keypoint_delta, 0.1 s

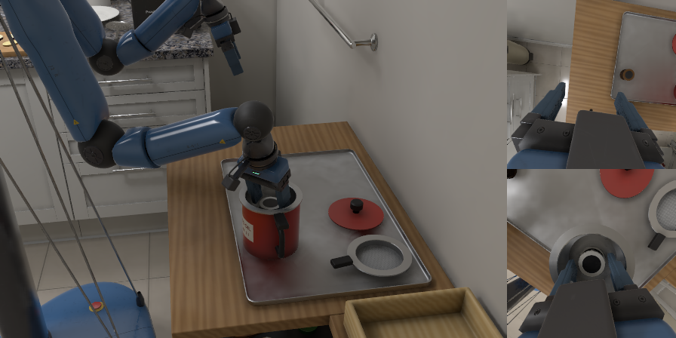R 29 684 1001, 15 96 23, 83 0 -56, 59. L -54 553 1476, 34 94 3, 9 0 -100, 94. Base. Camera 802, -1 52 86, 100 1 0

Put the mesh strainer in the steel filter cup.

R509462498506501502500501494 L500500500 B500500500
